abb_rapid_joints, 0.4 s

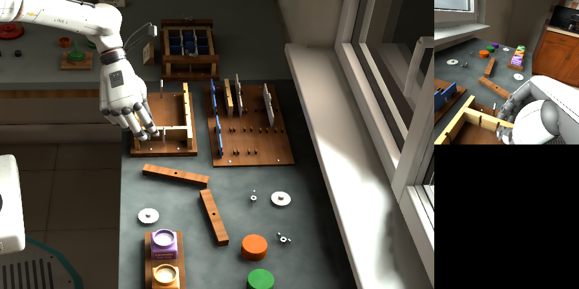R joints -29 6 115 -70 92 130, 532 60 44, 37 -10 -92, -24 -97 1, 6, tips 21 52 176, 34 79 178, 9 80 178, -15 61 80, -31 59 72. Torso joints 278. Base. Camera 273 -1226 1131, 25 72 -65, 96 -28 5
MoveAbsJ [-29.3,6.1,115.4,-69.6,92.4,129.8], vmax, fine, tool0;
g_MoveTo 6.0;
Set_thumb [21.2,52.0,175.9];
Set_index [33.9,78.8,178.3];
Set_middle [9.0,79.9,177.5];
Set_ring [-14.6,61.0,79.6];
Set_little [-31.2,59.2,72.5];
Set_torso [278.2];
Set_base [0.0,0.0,0.0];

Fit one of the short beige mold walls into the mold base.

MoveAbsJ [-29.3,6.2,115.4,-69.6,92.4,129.8], vmax, fine, tool0;
g_MoveTo 8.2;
Set_thumb [21.3,50.5,176.1];
Set_index [33.7,80.6,178.4];
Set_middle [8.9,81.8,177.7];
Set_ring [-14.9,61.5,79.2];
Set_little [-30.5,59.1,72.5];
Set_base [0.2,0.0,0.0];
